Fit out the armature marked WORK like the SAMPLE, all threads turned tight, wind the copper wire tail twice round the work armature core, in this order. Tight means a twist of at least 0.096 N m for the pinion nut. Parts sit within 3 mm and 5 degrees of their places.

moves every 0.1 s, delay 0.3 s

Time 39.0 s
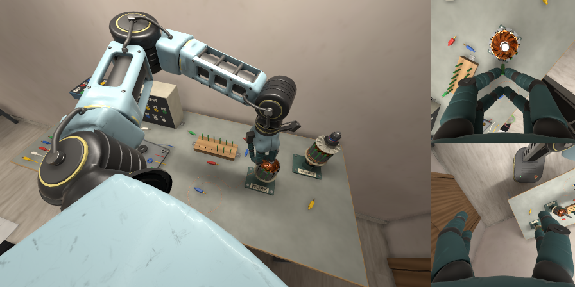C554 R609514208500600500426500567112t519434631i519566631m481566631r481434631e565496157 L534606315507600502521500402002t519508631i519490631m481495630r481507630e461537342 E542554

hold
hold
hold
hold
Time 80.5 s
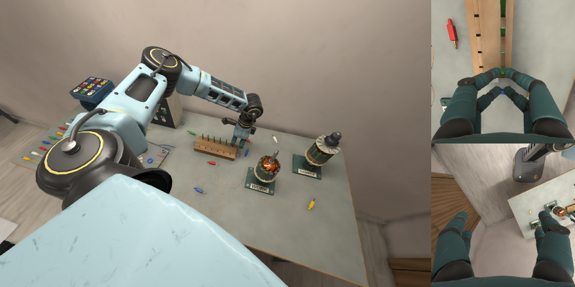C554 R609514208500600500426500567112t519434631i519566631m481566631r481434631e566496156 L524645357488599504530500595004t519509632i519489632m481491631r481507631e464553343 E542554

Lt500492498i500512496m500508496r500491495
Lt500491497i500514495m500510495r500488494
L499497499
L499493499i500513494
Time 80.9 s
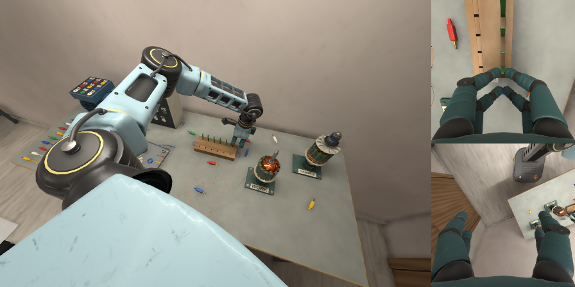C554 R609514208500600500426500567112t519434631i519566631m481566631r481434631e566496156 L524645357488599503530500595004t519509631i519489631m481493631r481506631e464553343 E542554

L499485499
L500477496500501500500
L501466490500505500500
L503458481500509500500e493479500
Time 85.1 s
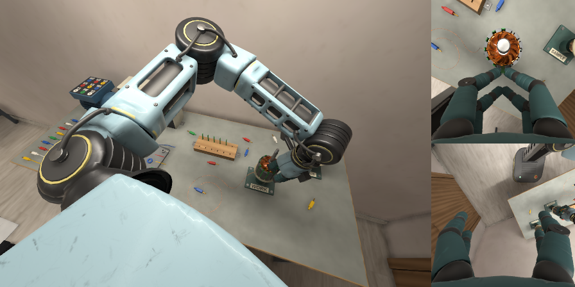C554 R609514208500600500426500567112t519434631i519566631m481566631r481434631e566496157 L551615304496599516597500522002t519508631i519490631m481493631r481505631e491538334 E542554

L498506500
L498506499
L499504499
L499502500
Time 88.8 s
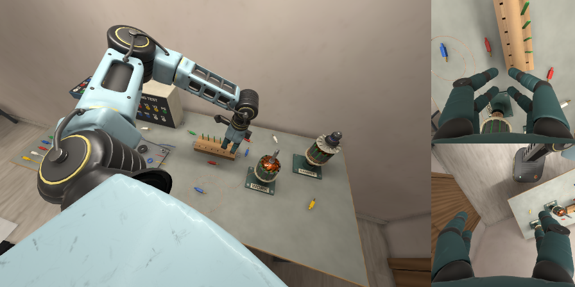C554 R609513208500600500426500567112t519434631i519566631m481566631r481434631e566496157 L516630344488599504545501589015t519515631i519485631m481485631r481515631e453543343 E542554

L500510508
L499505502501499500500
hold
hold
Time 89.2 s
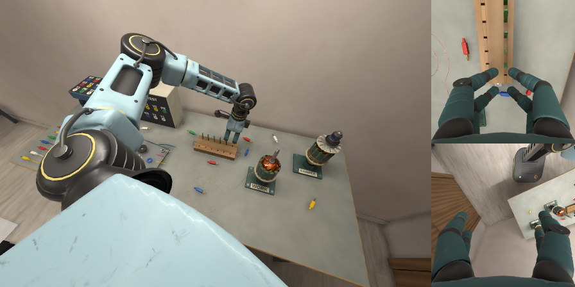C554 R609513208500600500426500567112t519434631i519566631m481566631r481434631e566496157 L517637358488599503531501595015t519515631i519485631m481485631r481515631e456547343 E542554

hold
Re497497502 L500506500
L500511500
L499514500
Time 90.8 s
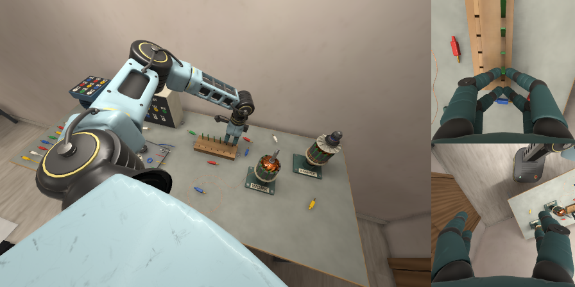C554 R609513208500600500426500567112t519434631i519566631m481566631r481434631e565495157 L517644359488599503530500595003t518510631i519491631m481494631r481506631e459550343 E542554

L499492499
L501484499
L504475497500501500500
L512465493500503500500
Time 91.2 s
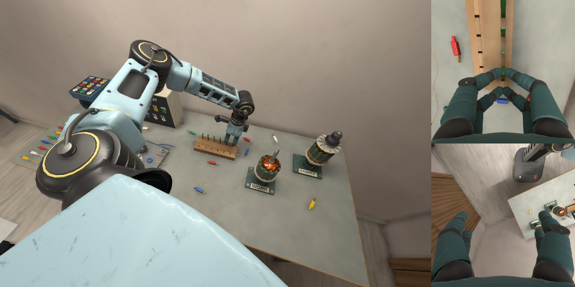C554 R609513208500600500426500567112t519434631i519566631m481566631r481434631e565495157 L517643359488599503530500595002t518509630i519491631m481494631r481506631e459550343 E542554

L522458488500505500500
L535453482501508500500
L545451477501510501500
L553452472501512501500
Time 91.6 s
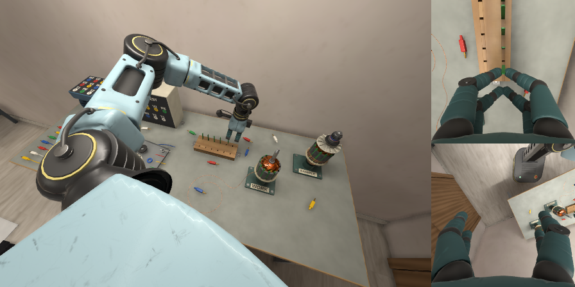C554 R609513208500600500426500567112t519434631i519566631m481566631r481434631e565495157 L521632357489599504533500595002t518509630i519491631m481494631r481506631e459546343 E542554

L557452471500513501500e548479489
L558453470500513500500
L556454468500513500500
L548460463501513500500
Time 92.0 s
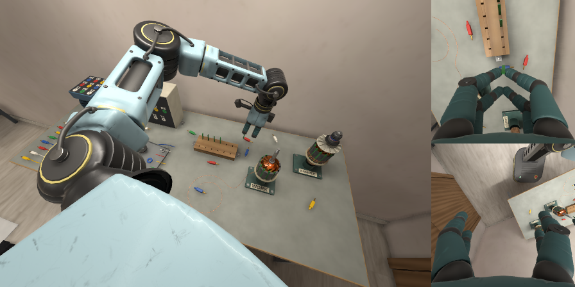C554 R609513208500600500426500567112t519434631i519566631m481566631r481434631e565495157 L539615349488599507545499589002t518509630i519491631m481494631r481506631e472539341 E542554

L538468456501513500500
L522480447501513500500
L508491440500513500500
L497503439500512500500
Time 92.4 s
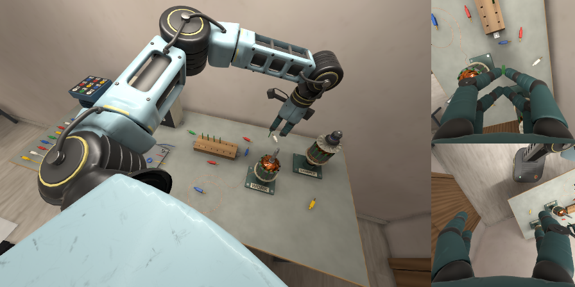C554 R609512208500600500426500567112t519434631i519566631m481566631r481434631e564495157 L557600336489599509559499581002t518509630i519491631m481494631r481506631e487533335 E542554

L491513444500510500500
L490519457500507500500
L491520471500505500500
L494518485
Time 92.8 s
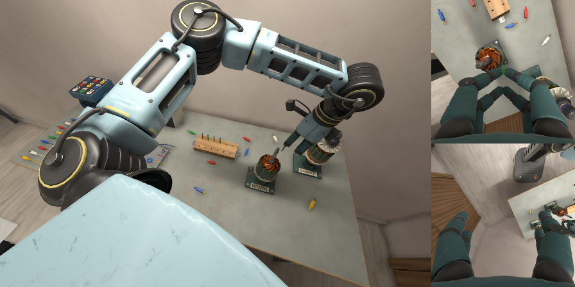C554 R609512208500600500426500567112t519434631i519566631m481566631r481434631e565495158 L559599315490599512570498571002t518509630i519491631m481494631r481506631e492531332 E542554

L496514494
hold
hold
hold
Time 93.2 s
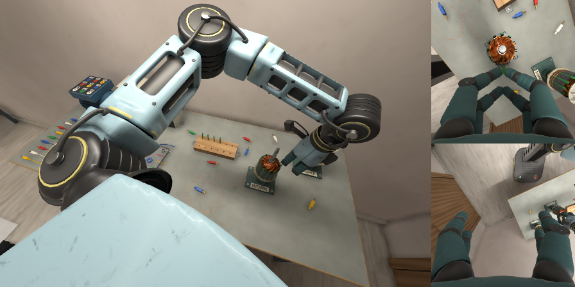C554 R609513208500600500426500567112t519434631i519566631m481566631r481434631e564495158 L557605308491599513574498568002t518509630i519491631m481494631r481506631e494532331 E542554

hold
L499501500
L498503499
L498505499
L498505499
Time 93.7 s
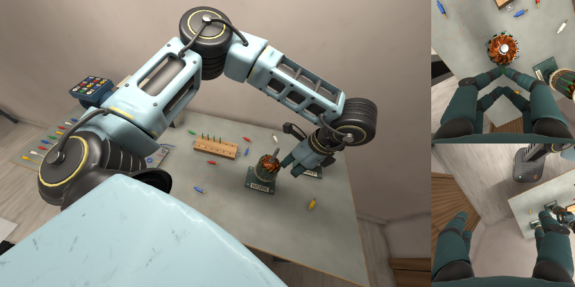C554 R609513208500600500426500567112t519434631i519566631m481566631r481434631e565495158 L557607308490599513573498568002t518509630i519491631m481494631r481506631e494533331 E542554

L498506499
L498506500
L498506500
L499506500
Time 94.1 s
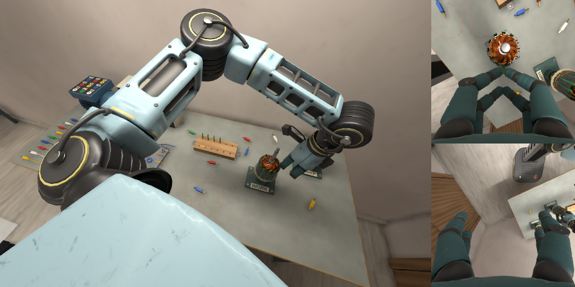C554 R609513208500600500426500567112t519434631i519566631m481566631r481434631e565495158 L556609307490599513573498568002t518509630i519491631m481494631r481506631e495534331 E542554

L499506500
L499506501
L499506501
L499506501
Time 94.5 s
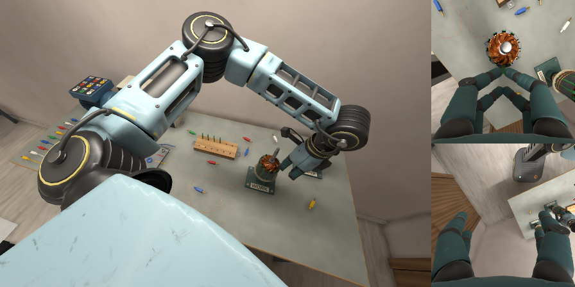C554 R609513208500600500426500567112t519434631i519566631m481566631r481434631e565495158 L557611307490599513573498568002t518509630i519491631m481494631r481506631e495535331 E542554

L499506501
L499505500
L498505500
L498506500
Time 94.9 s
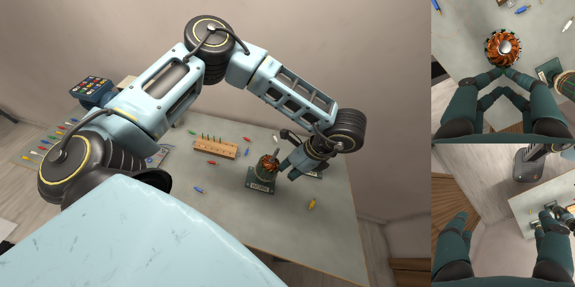C554 R609513208500600500426500567112t519434631i519566631m481566631r481434631e565495158 L557613308490599513573499568002t518509630i519491631m481494631r481506631e495536331 E542554

L498506500
L499506500
L499506500
L499506500
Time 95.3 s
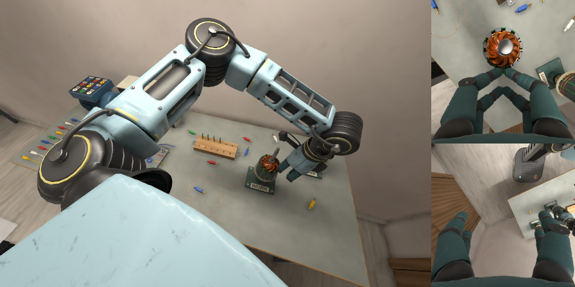C554 R609513208500600500426500567112t519434631i519566631m481566631r481434631e565495158 L557616308490599513573498568002t518509630i519491631m481494631r481506631e496537331 E542554

L498505500
hold
hold
hold
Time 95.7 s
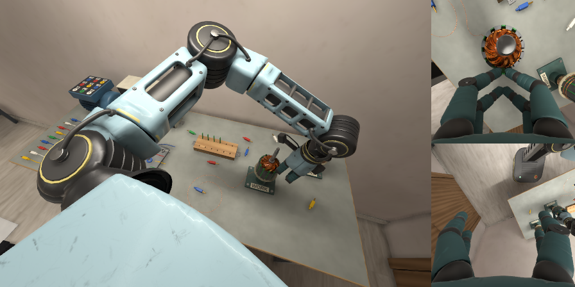C554 R609513208500600500426500567112t519434631i519566631m481566631r481434631e564495158 L557618308490599513573499568002t518509630i519491631m481494631r481506631e496538331 E542554

Lt500495498i500509496m500507496r500493496
L499499500t500498500i500503499m500502499r500497499
Lt500501500i500499500m500499500r500501500
Lt500503500i500497500m500497500r500503500
Lt500505500i500495500m500495500r500505500
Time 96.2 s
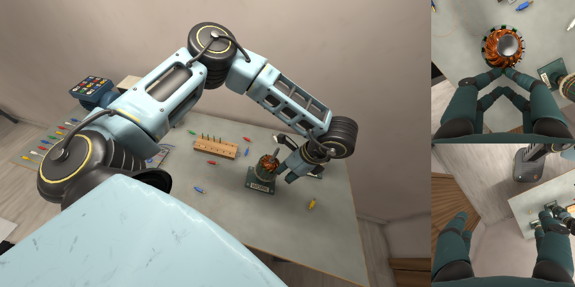C554 R609513208500600500426500567112t519434631i519566631m481566631r481434631e565495158 L557618308490599513573498568003t518510631i519491631m481494631r481506631e496538331 E542554

Lt500504500
Lt500501500m500494500r500506500
Lt500501500
Lt500499500
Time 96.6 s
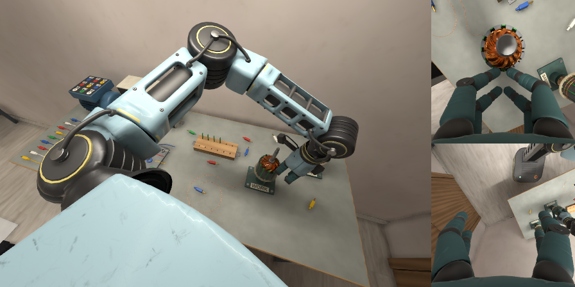C554 R609513208500600500426500567112t519434631i519566631m481566631r481434631e564495158 L557618308490599513573498568010t518514631i519487631m481490631r481509631e496538331 E542554

L498499500t500500499i500498500
L499497500t500500499
L499493500t500501500
L500489502t500500501i500499500
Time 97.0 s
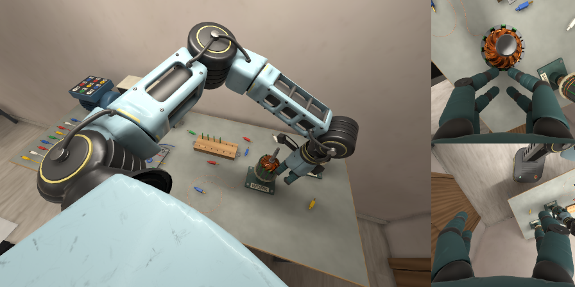C554 R609513208500600500426500567112t519434631i519566631m481566631r481434631e564495158 L557618308490599513574498568012t518514631i519486631m481486631r481514631e496538331 E542554

L506486510500498500500t500500501
L513484520500496500500
L524487533499494500500
L532492545499493499500
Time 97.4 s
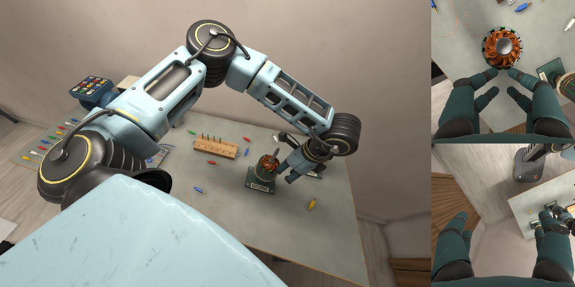C554 R609513208500600500426500567112t519434631i519566631m481566631r481434631e565495158 L557616308491599513573498568014t518515631i519484631m481485631r481515631e496538331 E542554

L533499553499491499500
L527505556500490499500
L506510553500489499500
L483514546501489499500e488506510
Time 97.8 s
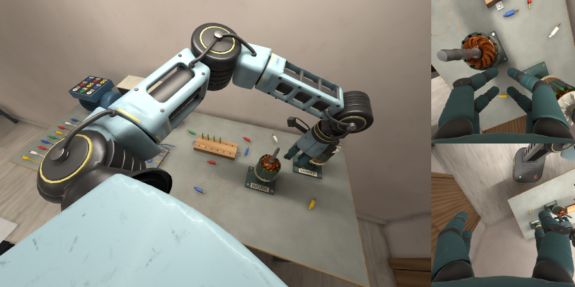C554 R609513208500600500426500567112t519434631i519566631m481566631r481434631e565495158 L568612323489599510567500574014t518515631i519484631m481485631r481515631e500540329 E542554

L457517539501489499500
L439519533500489499500
L428521530500488499500
L424522528500488499500
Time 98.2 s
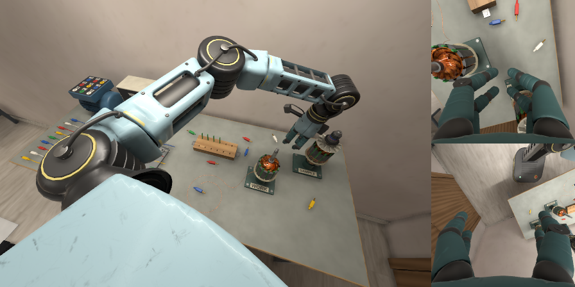C554 R608513208500600500426500567112t519434631i519566631m481566631r481434631e564495157 L565616340488599508556500583014t518515631i519484631m481485631r481515631e496543331 E542554

L424522527499489500500
L424522526499489500500
L427523525499489500500
L433523523499490500500e448507503
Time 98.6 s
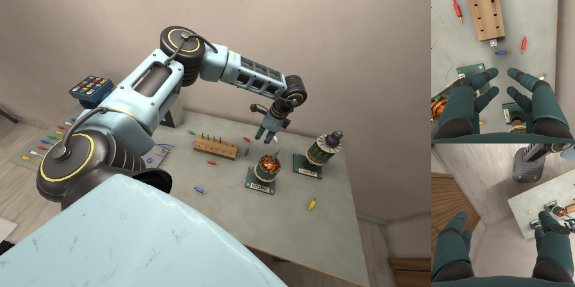C554 R609513208500600500426500567112t519434631i519566631m481566631r481434631e565495157 L540624350489599507544499590014t518515631i519484631m481485631r481515631e474543341 E542554

L445523519499492500500e462506500
L459522514500494501500
L475518508
L488513503
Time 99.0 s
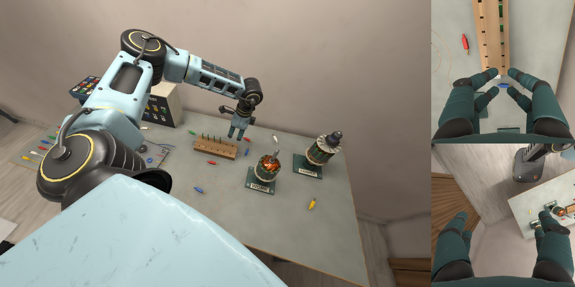C554 R609513208500600500426500567112t519434631i519566631m481566631r481434631e565495157 L516633359489599504533500595014t518515631i519484631m481485631r481515631e454545343 E542554

L496507501500499500500
hold
hold
L499499499
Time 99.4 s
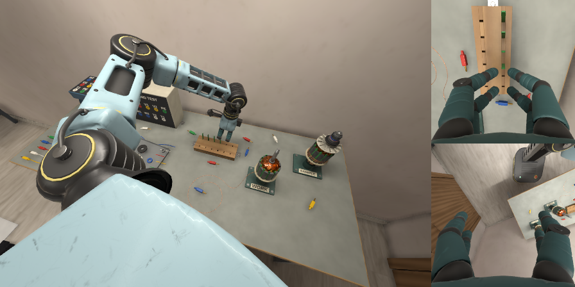C554 R609513208500600500426500567112t519434631i519566631m481566631r481434631e565495157 L510638361488599504530500595014t518515631i519484631m481485631r481515631e451547343 E542554

hold
L499500499
L500506499
L499511499
L499513500
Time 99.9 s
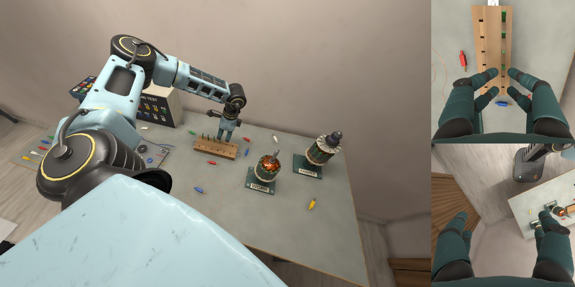C554 R609513208500600500426500567112t519434631i519566631m481566631r481434631e565495157 L510638361489599503529500596014t518515631i519484631m481485631r481515631e451547343 E542554

L499512500t500495500i500505500m500504500r500496500
L499508500
L499505499t500495500i500505500m500504500r500496500
Lt500495500i500505500m500504500r500496500
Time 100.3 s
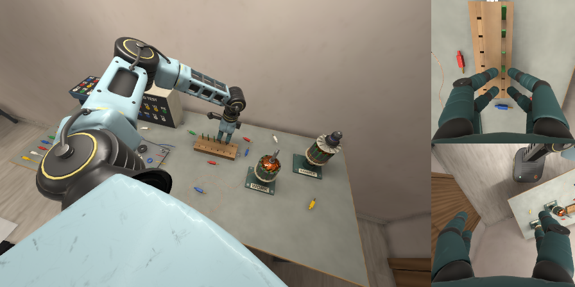C554 R609513208500600500426500567112t519434631i519566631m481566631r481434631e565495157 L510642361489599503529500596014t518514631i519484631m481485631r481515631e452549343 E542554

Lt500499500i500501500m500504500r500496500
L500500499m500504500r500496500
Li500500499m500504500r500496500
Lt500497499i500503499m500501500r500499500
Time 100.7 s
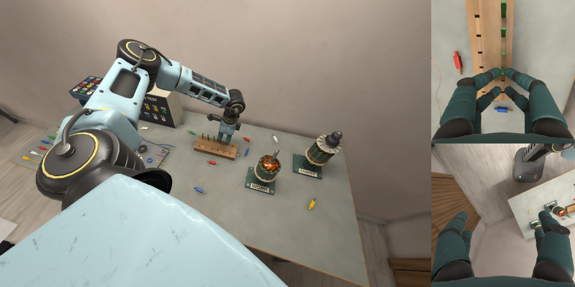C554 R609513208500600500426500567112t519434631i519566631m481566631r481434631e565495157 L510644361489599503529500596004t518509632i519489632m481491631r481509631e452550343 E542554

Lt500494498i500508497m500505498r500495498
Lt500491496i500513495m500509495r500491495
L499499499i500513495m500510495r500490495
L499496499
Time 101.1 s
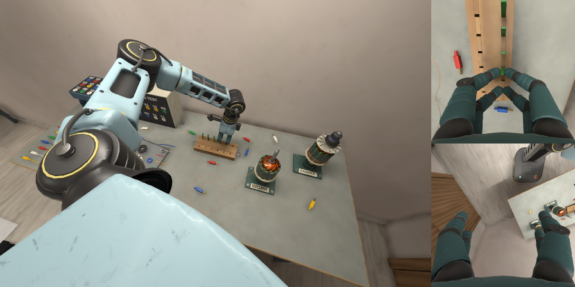C554 R609513208500600500426500567112t519434631i519566631m481566631r481434631e565495157 L510644361489599503529500596004t518509631i519489631m481493631r481507631e453550343 E542554

L499493499i500513495
L501485499
L503477498
L510467494
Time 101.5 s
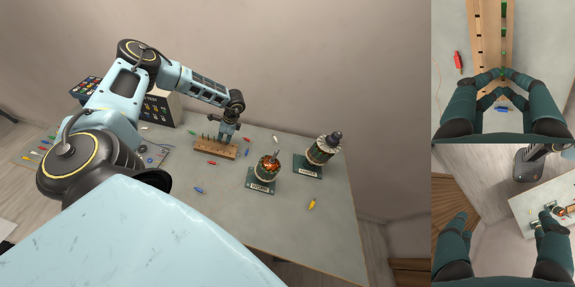C554 R609513208500600500426500567112t519434631i519566631m481566631r481434631e565495157 L510643361489599503529500596002t518507631i519489631m481494630r481506630e452549343 E542554

L518460489
L530455482
L541453477500500501500e530481500
L549453472e539478498
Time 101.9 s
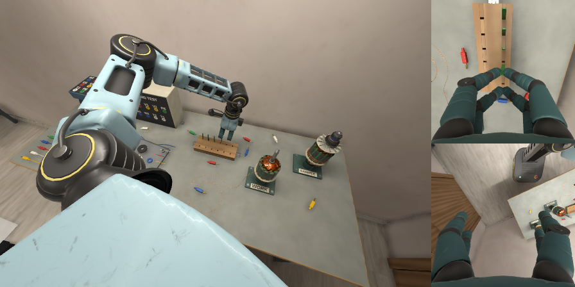C554 R609513208500600500426500567112t519434631i519566631m481566631r481434631e565495157 L513633360489599504529500596002t518507631i519489631m481494630r481506630e451546343 E542554

L553453470499500501500
L555454469
L554455468
L551459465499500500500
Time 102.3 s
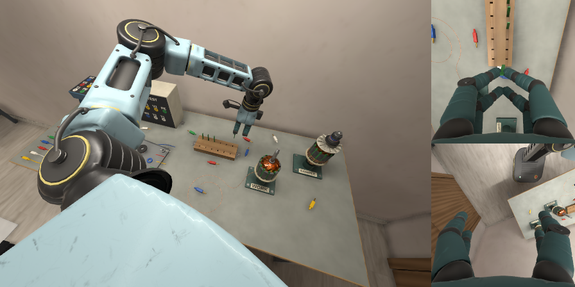C554 R609513208500600500426500567112t519434631i519566631m481566631r481434631e565495157 L529616351488599504529500596002t518507631i519489631m481494630r481506630e463538342 E542554

L547465460
L541476453499500501500
L535488448
L526502447
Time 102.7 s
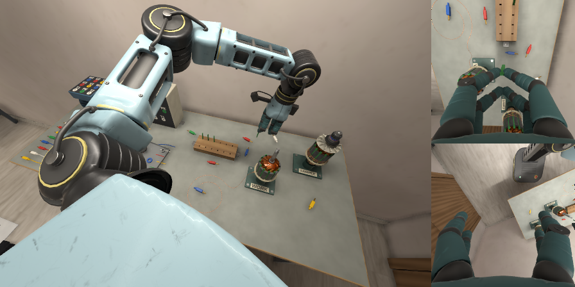C554 R609513208500600500426500567112t519434631i519566631m481566631r481434631e565495157 L548601339487599503529501596002t518507631i519489632m481494630r481506630e479533338 E542554

L518512451
L510518462
L505520474
L501517487
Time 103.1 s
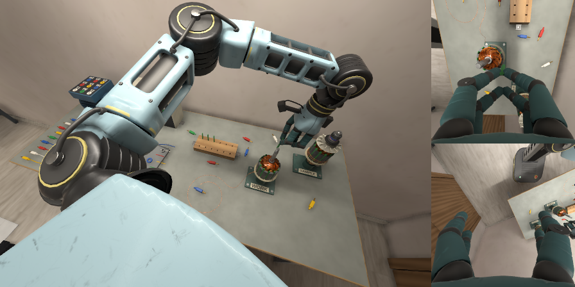C554 R609513208500600500426500567112t519434631i519566631m481566631r481434631e564495158 L558599323486599503529502596002t518507631i519489632m481494630r481506630e490532333 E542554

L499512495t500494498i500514494
L498507499
hold
hold
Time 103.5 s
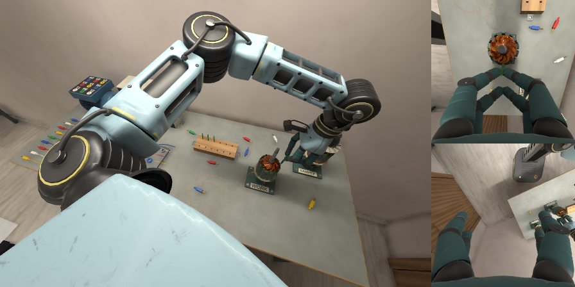C554 R609513208500600500426500567112t519434631i519566631m481566631r481434631e564495158 L560606314486599502529502596002t518507631i519489632m481494630r481506630e495535331 E542554

hold
hold
L499502501
L500504501
L500505501
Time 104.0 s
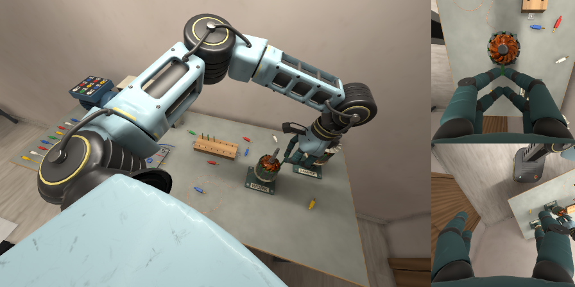C554 R609513208500600500426500567112t519434631i519566631m481566631r481434631e564495157 L560607314486599502529502596002t518508631i519490631m481494630r481506630e495535331 E542554

L499505500
L498506500
L497506500
L497506500
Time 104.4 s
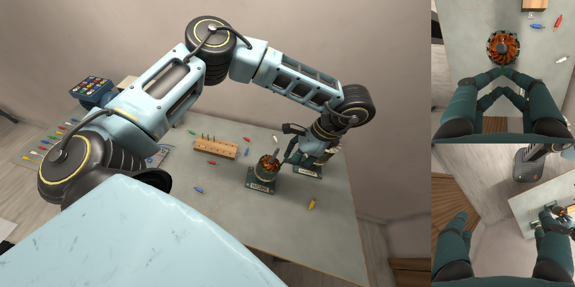C554 R609513208500600500426500567112t519434631i519566631m481566631r481434631e564495157 L561609314486599502529502596002t518508631i519490631m481494630r481506630e496536331 E542554

L497506500
L498506500
L498506500
L498505499
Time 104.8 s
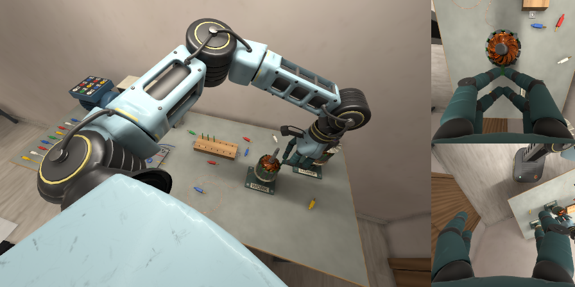C554 R609513208500600500426500567112t519434631i519566631m481566631r481434631e564495157 L560611314486599502529502596002t518508631i519490631m481494630r481506630e496537331 E542554

L497505499e501499499
L497505500
L498505500
L498506500
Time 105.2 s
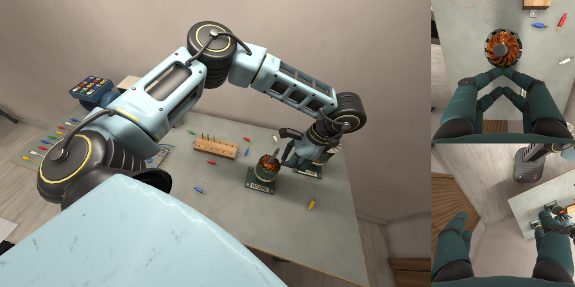C554 R609513208500600500426500567112t519434631i519566631m481566631r481434631e564495157 L560613314486599502529502596002t518508631i519490631m481494630r481506630e496538331 E542554

L499506500
L498506500
L498506500
L498506500
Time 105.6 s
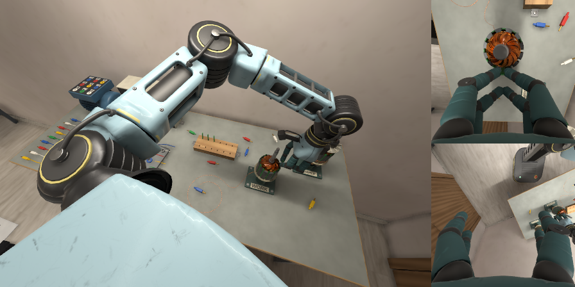C554 R609513208500600500426500567112t519434631i519566631m481566631r481434631e564495158 L560615314486599502529502596002t518508631i519490631m481494630r481506630e496538331 E542554

L499505500
L499504500
hold
hold
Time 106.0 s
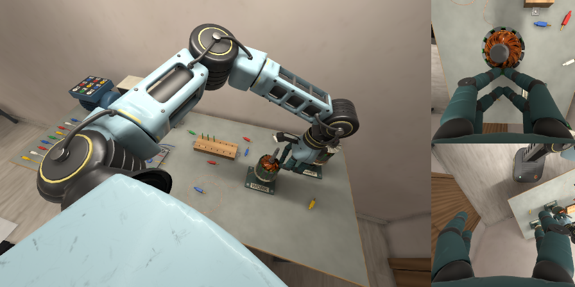C554 R609513208500600500426500567112t519434631i519566631m481566631r481434631e564495158 L560618314486599502529502596002t518508631i519490631m481494630r481506630e497539331 E542554

L498499499
hold
Lt500495498i500511495m500507497r500493497
Lt500498499i500504498m500502499r500498499
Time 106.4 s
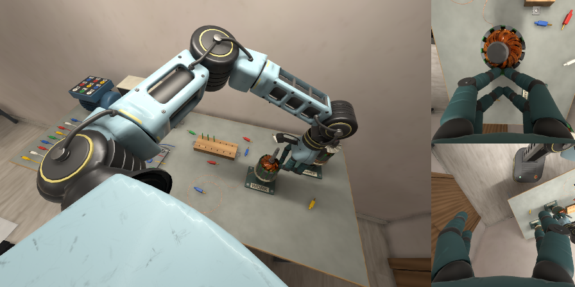C554 R609513208500600500426500567112t519434631i519566631m481566631r481434631e564495158 L560618314486599502529502596002t518508631i519490631m481494630r481506630e497540331 E542554

Lt500501500i500499500m500499500r500501500
Lt500503500i500497500m500497500r500503500
Lt500505500i500495500m500495500r500505500
Lt500507500i500495499m500494500r500506500
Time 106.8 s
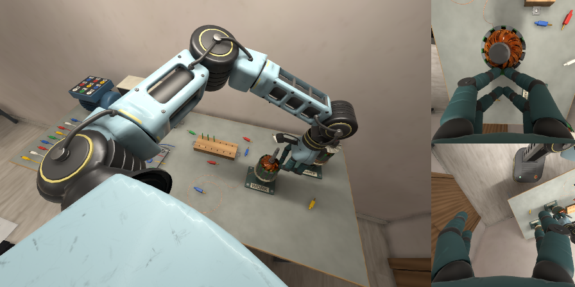C554 R609513208500600500426500567112t519434631i519566631m481566631r481434631e564495157 L560618314486599502529502596004t518509631i519489632m481493630r481507630e497539331 E542554

Lt500504500i500498500m500494501r500506501
Li500498500
hold
L499499500
